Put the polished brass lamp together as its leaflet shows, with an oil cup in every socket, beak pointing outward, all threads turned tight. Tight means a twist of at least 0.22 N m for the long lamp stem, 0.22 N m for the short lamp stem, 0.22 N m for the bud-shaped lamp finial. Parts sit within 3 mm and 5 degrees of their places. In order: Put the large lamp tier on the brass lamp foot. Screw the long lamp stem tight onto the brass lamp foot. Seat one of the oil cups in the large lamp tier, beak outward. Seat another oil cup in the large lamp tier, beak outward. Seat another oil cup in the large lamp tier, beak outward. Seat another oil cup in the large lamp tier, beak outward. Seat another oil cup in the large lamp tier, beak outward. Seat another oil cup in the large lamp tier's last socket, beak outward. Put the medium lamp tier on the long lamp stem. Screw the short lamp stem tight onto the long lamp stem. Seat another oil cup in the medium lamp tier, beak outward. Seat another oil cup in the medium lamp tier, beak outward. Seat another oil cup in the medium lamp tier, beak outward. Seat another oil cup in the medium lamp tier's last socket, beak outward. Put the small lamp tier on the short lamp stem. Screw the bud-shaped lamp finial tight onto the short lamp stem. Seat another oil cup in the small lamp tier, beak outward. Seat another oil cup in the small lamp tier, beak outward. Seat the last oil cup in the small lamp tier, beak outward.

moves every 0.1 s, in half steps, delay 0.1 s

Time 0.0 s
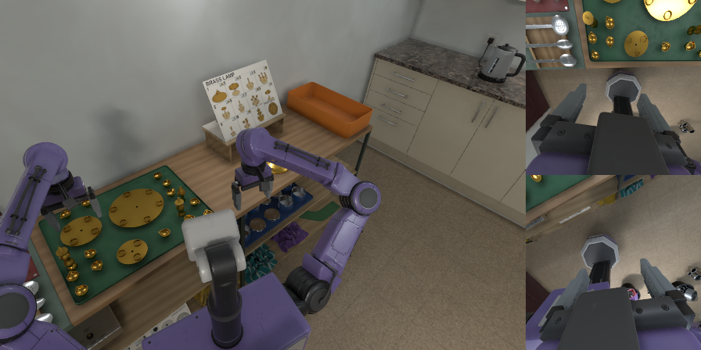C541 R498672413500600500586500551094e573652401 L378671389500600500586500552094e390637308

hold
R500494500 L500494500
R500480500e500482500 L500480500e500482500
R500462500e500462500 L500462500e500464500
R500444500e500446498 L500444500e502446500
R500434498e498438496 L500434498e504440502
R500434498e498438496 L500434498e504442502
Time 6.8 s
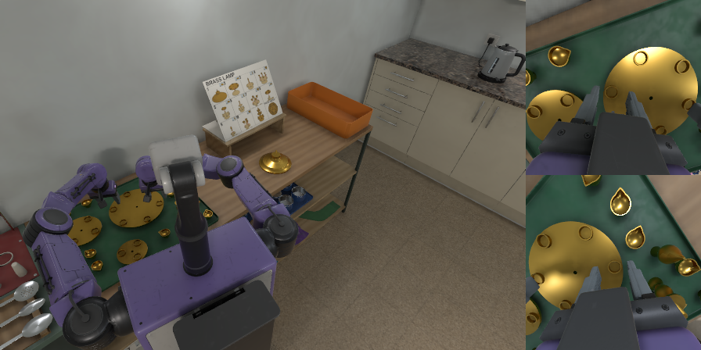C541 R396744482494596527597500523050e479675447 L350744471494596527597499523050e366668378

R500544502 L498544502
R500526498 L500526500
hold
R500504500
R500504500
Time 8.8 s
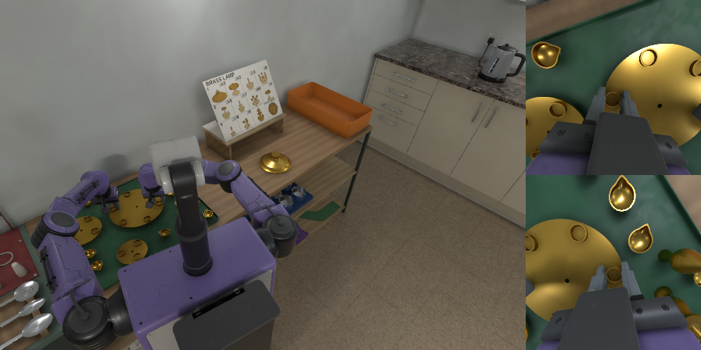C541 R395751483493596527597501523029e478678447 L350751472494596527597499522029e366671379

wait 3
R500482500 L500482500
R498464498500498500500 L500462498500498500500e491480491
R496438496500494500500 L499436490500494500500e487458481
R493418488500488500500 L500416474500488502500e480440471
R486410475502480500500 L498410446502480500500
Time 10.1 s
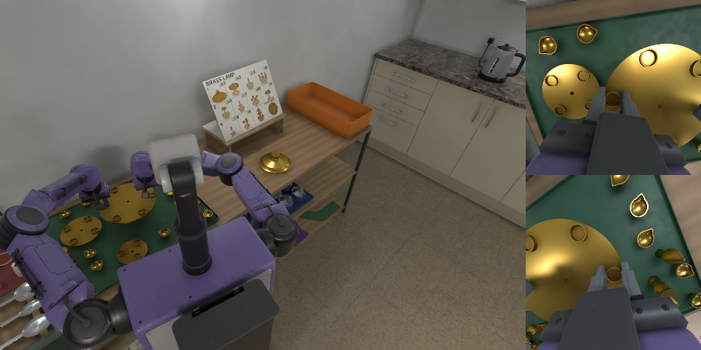C541 R390733477488596525591500542029e479670447 L348733457488596525591500542029e359650364

R452452441500450502500e477492486 L501454378500450498500
R447454438500450502500e475494482 L503454377500450498500
R445452430500452502500e470494478 L503454373500452498500
R444450422500454502500 L501452374500454498500
R450452419500462502500 L500452382500462498500e509452403
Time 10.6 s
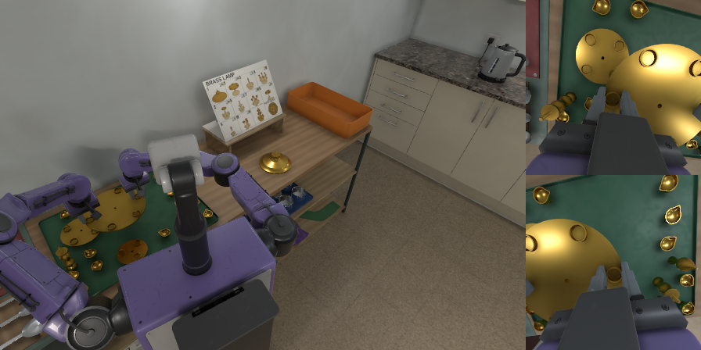C541 R380723465480596519569500572029e473668443 L347723430480596519569500572029e360631342

R458456423500472502500 L497458398500472498500e508466409
R471464436500482502500 L496464422500482500500e503480426
R480472449 L496472444
R490482467 L498482468
R497488482 L501488484
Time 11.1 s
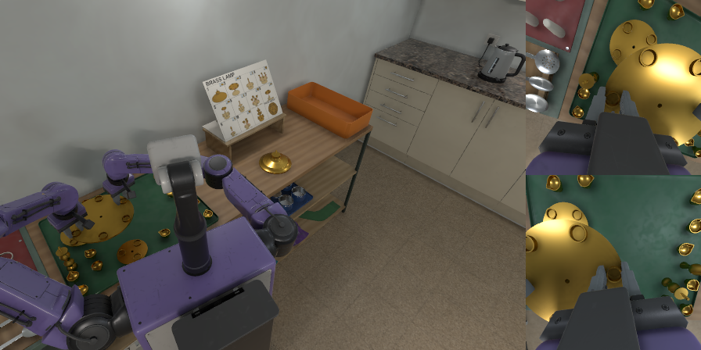C541 R372717452477596516557500582029e469666439 L346717413477596516557500582029e361626328

hold
hold
hold
B500500498
B500500493
B500500485
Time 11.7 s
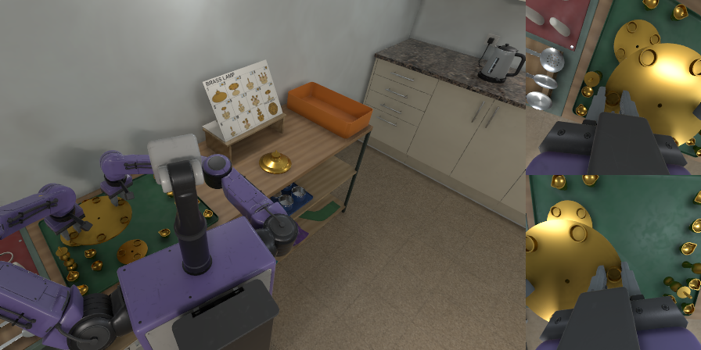C541 R372716451477596516556500583029e470665439 L346716412477596516557500582029e360626328

B500500476
L506492504 B500500468
B500500461
R504492498 B500500454
B500500447
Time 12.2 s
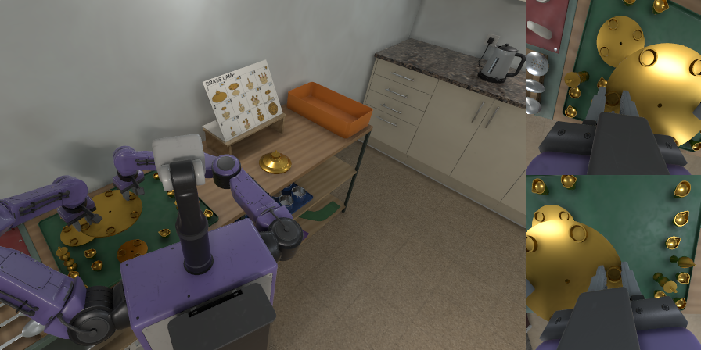C541 R382716459478596518563500577029e478665439 L353716423479596517564500577029e360626337

R504494498 B500500440
L506494502 B500500434
R504494498 B500500429
B500500424
L504492500 B500500420
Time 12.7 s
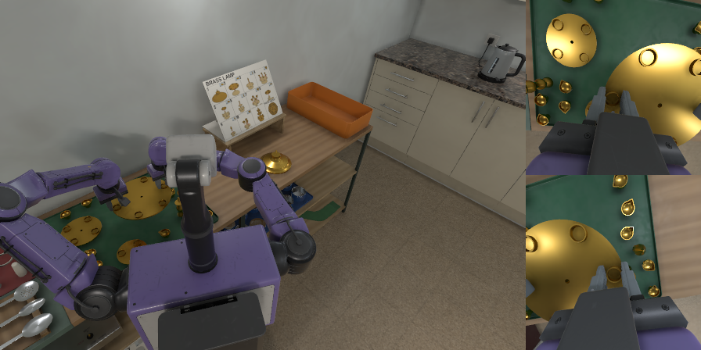C541 R415717478483596522580500560029e505665434 L377717450484596522580500559029e364626368

L504492500 B500500417
R502492494 B500500415
B500500413
R502492494 B500500411
B500500411
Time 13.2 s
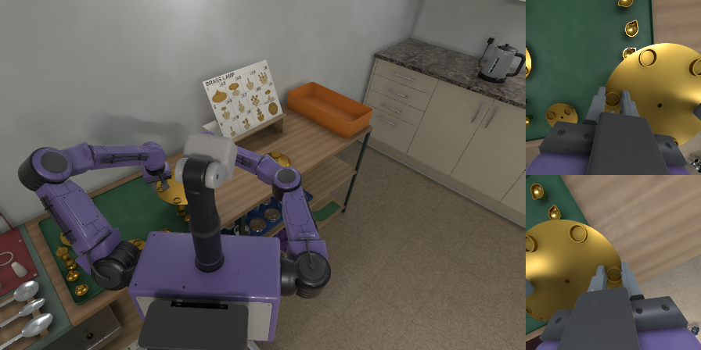C541 R459716489491596526595500533029e532665420 L414716474491596526595500532029e378626400

B500500411
B500500413
B500500415
B500500418
B500500421
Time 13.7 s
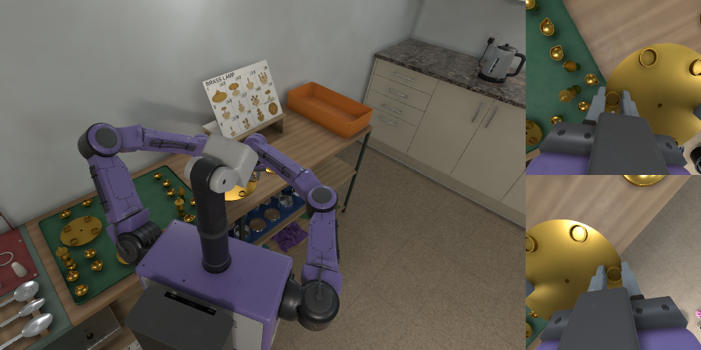C541 R506716487499596528600500502029e554665398 L459716485499596527600500502029e401626426

B500500425
B500500430
R496494496 B500500436
B500500442
R494494496 L498494498 B500500449
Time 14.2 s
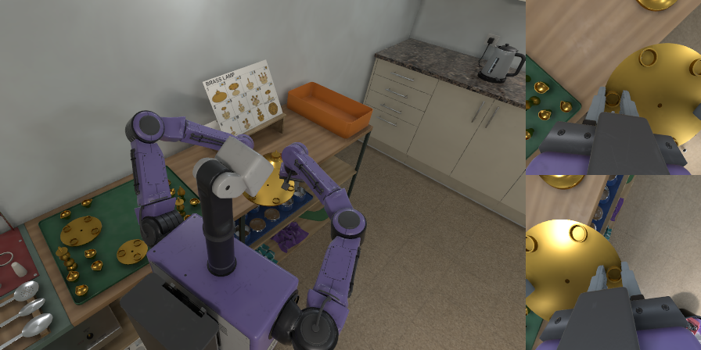C541 R539716475506596527598500479029e565665381 L493716485506596527598500479029e420626439

B500500456
B500500463
R494492498 B500500471
L498492498 B500500479
B500500487
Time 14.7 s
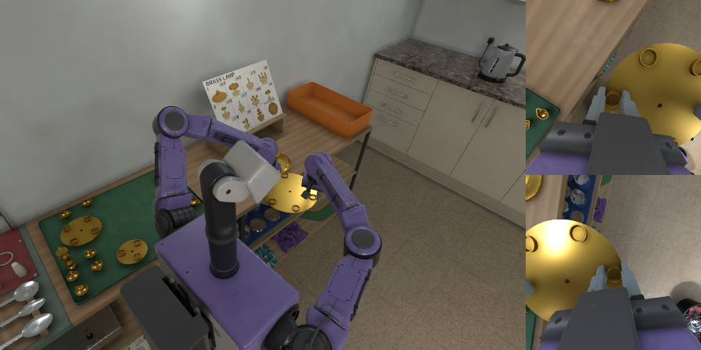C541 R559716464510596526593500464029e570665367 L514716480510596526593500464029e436626446

R492494501 L496494498 B501500494
B506500499
R494494498 L498494498 B515500501
B525500501
B536500500
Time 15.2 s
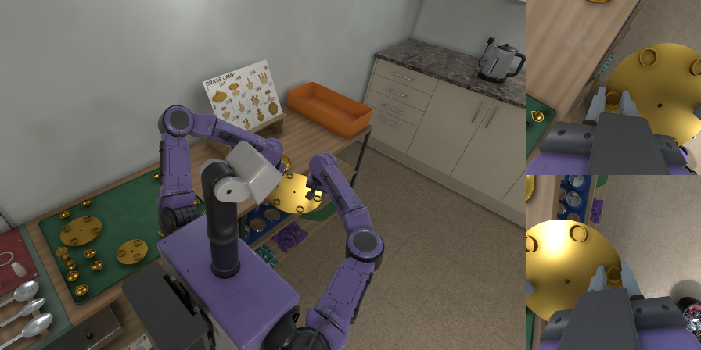C541 R562716463511596526593500463029e572665366 L518716481511596526593500462029e440626449

B545500500
B553500500
B560500500
B566500500
B570500500
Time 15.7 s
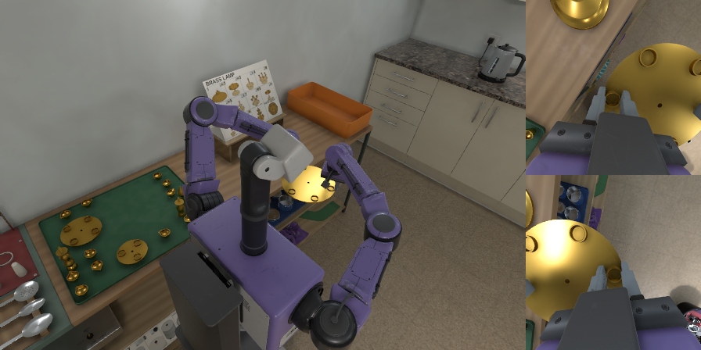C541 R582716482511596526593500462029e594665387 L539716499511596526593500462029e462626470

B572500500
B572500500
B572500500
B569500500
B565500499
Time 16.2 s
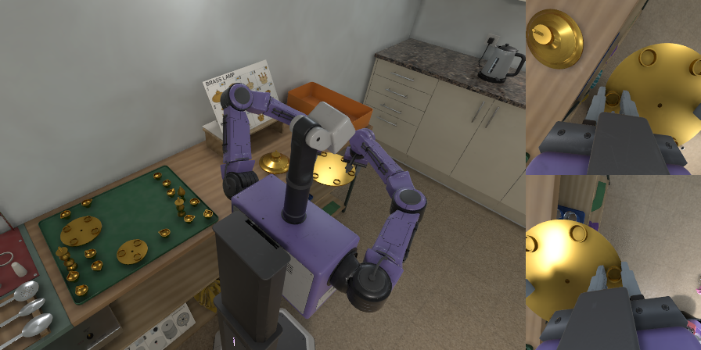C541 R610716507510596526593500462029e621665413 L566716525510596525593500462029e489626495

B559500499
B553500500
B545500500
B536500500
B526500500
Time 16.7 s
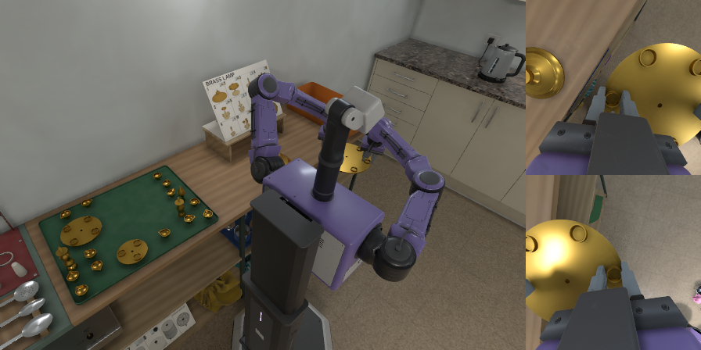C541 R630717527510596526593500462029e640665430 L586717544510596525593500462029e508626512

B515500500
B505500501
B500500508
B499500519
B500500531
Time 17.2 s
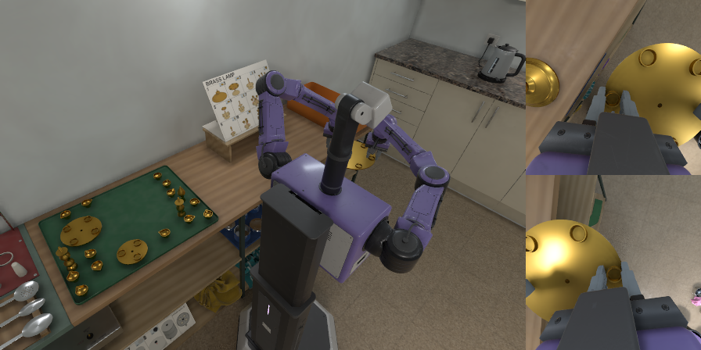C541 R632716531510596526593500464029e642665435 L588716548510596526593500463029e508626514

R494496502 L498496502 B500500541
B500500551
R492494499 L496494498500498500500 B500500560
R492492497 B500500568
B500500574
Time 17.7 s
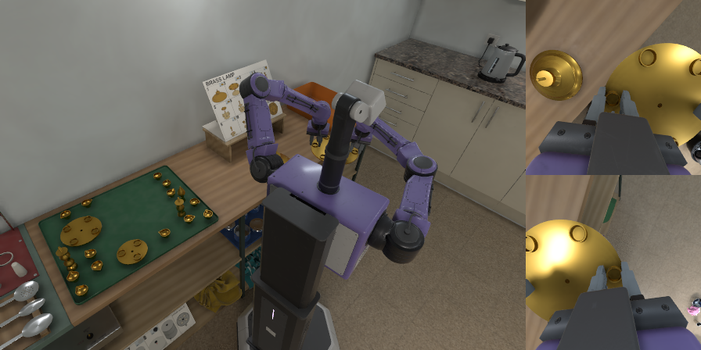C541 R613717543506596527597500478029e637665448 L567717553506596527597500477029e494626508

B500500579
L500492498 B500500582
R496492496 B500500584
L500492496 B500500584
B500500583
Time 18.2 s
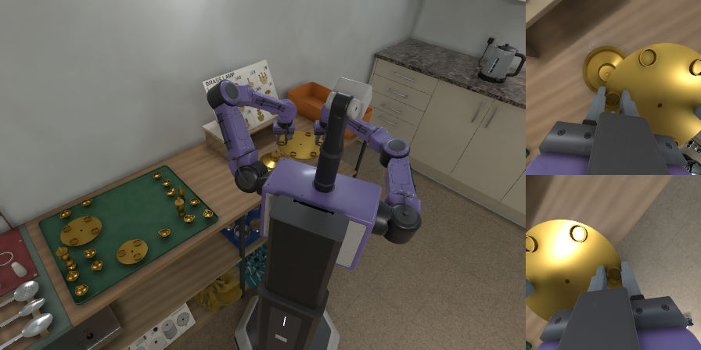C541 R568716557497596528600500509029e618665476 L521716552497596527600500509029e463626484

B500500580
B500500575
B500500569
B500500562
B500500553
